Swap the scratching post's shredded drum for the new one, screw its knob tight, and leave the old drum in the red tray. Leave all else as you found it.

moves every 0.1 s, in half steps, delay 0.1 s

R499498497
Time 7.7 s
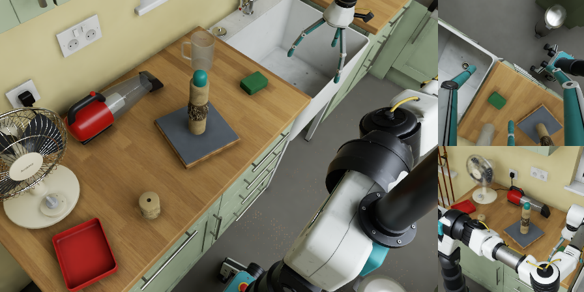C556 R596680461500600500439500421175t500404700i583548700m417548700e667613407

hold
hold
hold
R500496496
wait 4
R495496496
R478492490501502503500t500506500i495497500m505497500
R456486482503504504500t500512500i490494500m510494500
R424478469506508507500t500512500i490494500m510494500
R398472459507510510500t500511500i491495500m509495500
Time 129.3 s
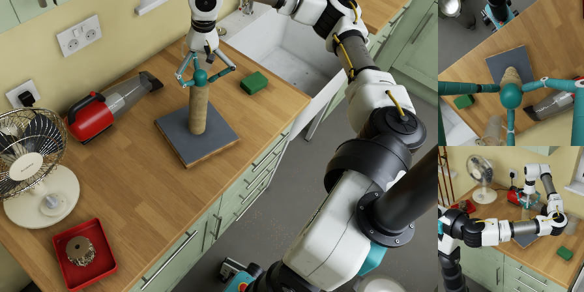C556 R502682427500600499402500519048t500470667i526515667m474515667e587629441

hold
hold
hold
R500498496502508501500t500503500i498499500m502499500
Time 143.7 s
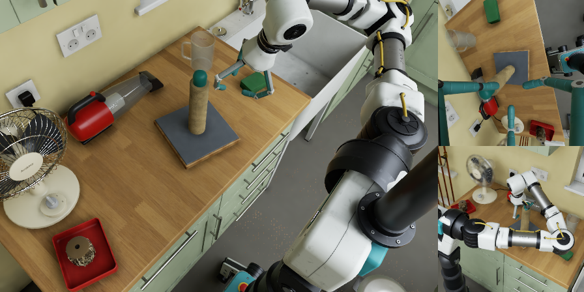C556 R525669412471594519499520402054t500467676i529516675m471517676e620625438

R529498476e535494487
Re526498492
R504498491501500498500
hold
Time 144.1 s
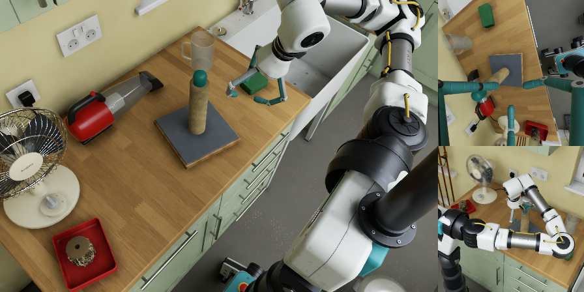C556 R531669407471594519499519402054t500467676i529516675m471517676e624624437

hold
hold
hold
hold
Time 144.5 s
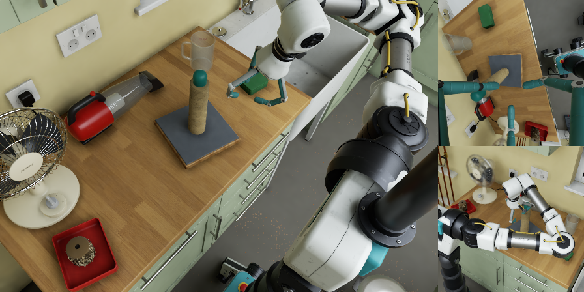C556 R531669407472594519499520402054t500467676i529516675m471517676e624624437

hold
hold
hold
hold
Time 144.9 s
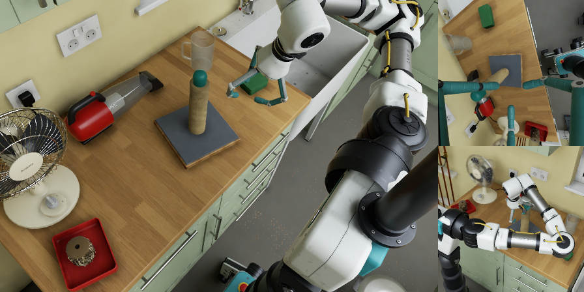C556 R531669407472594519499520402054t500467676i529516675m471517676e624624437

hold
hold
hold
hold
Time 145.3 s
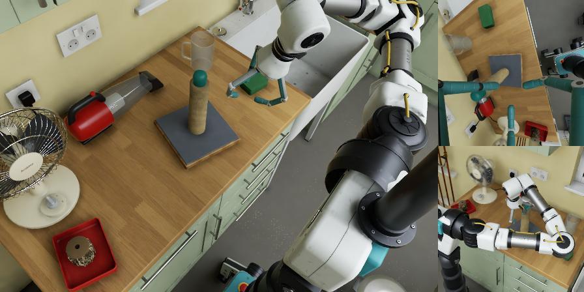C556 R531669407472594519499520402054t500467676i529516675m471517676e624624437

done
